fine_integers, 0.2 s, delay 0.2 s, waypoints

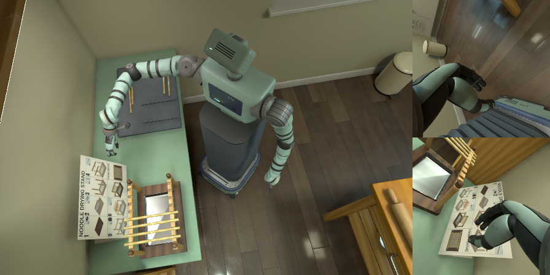R 552 -338 1106, 3 -7 -100, 92 38 0, 23, tips 13 22 104, 18 57 106, 3 57 105. L 40 354 555, 5 -40 -91, 79 -55 28, 30, tips 13 -18 104, 17 -61 105, 3 -60 105. Base. Camera 620 382 2300, -30 -29 -91, -60 80 -6
55170,-33776,110609,17098,25575,-620,2282,1293,2152,10448,1808,5726,10559,339,5661,10490,3968,35418,55511,24573,12190,-1917,2997,1276,-1801,10422,1728,-6098,10531,302,-6017,10512,0,0,0

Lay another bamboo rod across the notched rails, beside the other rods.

50164,-36243,108621,15082,26926,-604,2300,1304,2075,10449,1809,5764,10541,340,5666,10487,3962,35383,55522,24579,12192,-1916,2967,1295,-1839,10420,1725,-6102,10529,299,-6022,10509,-2,2,-9
